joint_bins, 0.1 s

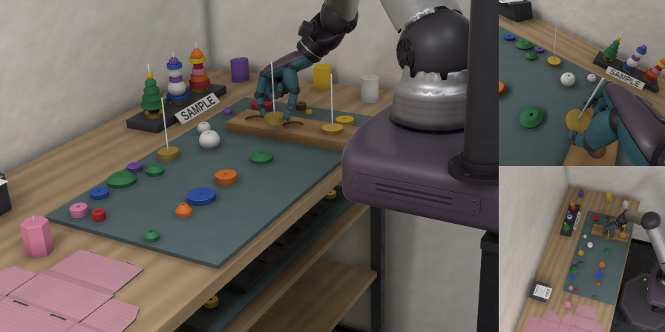R joints 39 50 -9 95 71 50 -99, 496 -239 916, -3 34 -94, 99 11 0, 24, tips 16 19 124, 15 72 125, 6 45 63, -10 43 56, -22 41 51. Torso joints 748. Base. Camera -330 1080 1504, 51 -75 -41, -84 -54 -7

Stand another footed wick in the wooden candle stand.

131 132 127 123 126 131 129 24 128 128 128 128 128 128 128 128 128 128 128 128 128 128 128 128 128 128 128
